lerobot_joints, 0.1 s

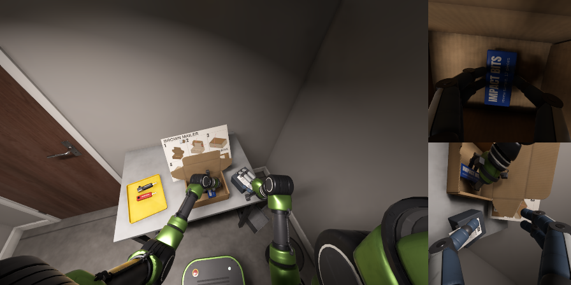R joints 9 -16 133 11 -104 -37, 459 -183 245, 70 44 -56, 47 30 83, 72, tips 0 -45 146, 12 44 146, -12 44 146. L joints -26 9 76 29 -56 112, 527 -26 27, 20 7 -98, 17 -98 -4, 43, tips 0 30 145, 12 -30 146, -12 -30 146. Torso joints 817. Base. Camera 111 -8 941, 66 -6 -75, -10 -100 0
{"right_j1.pos": 8.8, "right_j2.pos": -16.0, "right_j3.pos": 132.8, "right_j4.pos": 10.8, "right_j5.pos": -104.0, "right_j6.pos": -37.1, "right_grip.pos": 57, "right_thumb_x.pos": 0.0, "right_thumb_y.pos": -45.2, "right_thumb_z.pos": 145.6, "right_index_x.pos": 11.5, "right_index_y.pos": 43.7, "right_index_z.pos": 146.4, "right_middle_x.pos": -11.5, "right_middle_y.pos": 43.7, "right_middle_z.pos": 146.4, "left_j1.pos": -26.4, "left_j2.pos": 9.1, "left_j3.pos": 76.0, "left_j4.pos": 28.7, "left_j5.pos": -56.2, "left_j6.pos": 111.9, "left_grip.pos": 34, "left_thumb_x.pos": 0.0, "left_thumb_y.pos": 30.2, "left_thumb_z.pos": 144.6, "left_index_x.pos": 11.5, "left_index_y.pos": -29.7, "left_index_z.pos": 146.0, "left_middle_x.pos": -11.5, "left_middle_y.pos": -29.7, "left_middle_z.pos": 146.1, "t1.pos": 817.5, "forward.pos": 0.0, "left.pos": 0.0, "turn_left.pos": 0.0}

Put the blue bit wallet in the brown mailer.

{"right_j1.pos": 8.8, "right_j2.pos": -16.1, "right_j3.pos": 132.8, "right_j4.pos": 10.8, "right_j5.pos": -104.0, "right_j6.pos": -37.2, "right_grip.pos": 57, "right_thumb_x.pos": 0.0, "right_thumb_y.pos": -45.5, "right_thumb_z.pos": 145.8, "right_index_x.pos": 11.5, "right_index_y.pos": 44.0, "right_index_z.pos": 146.4, "right_middle_x.pos": -11.5, "right_middle_y.pos": 44.0, "right_middle_z.pos": 146.4, "left_j1.pos": -26.5, "left_j2.pos": 9.3, "left_j3.pos": 74.6, "left_j4.pos": 29.1, "left_j5.pos": -55.1, "left_j6.pos": 111.1, "left_grip.pos": 33, "left_thumb_x.pos": 0.0, "left_thumb_y.pos": 31.2, "left_thumb_z.pos": 144.6, "left_index_x.pos": 11.5, "left_index_y.pos": -30.7, "left_index_z.pos": 146.0, "left_middle_x.pos": -11.5, "left_middle_y.pos": -30.7, "left_middle_z.pos": 146.1, "t1.pos": 817.5, "forward.pos": 0.0, "left.pos": 0.2, "turn_left.pos": 0.0}
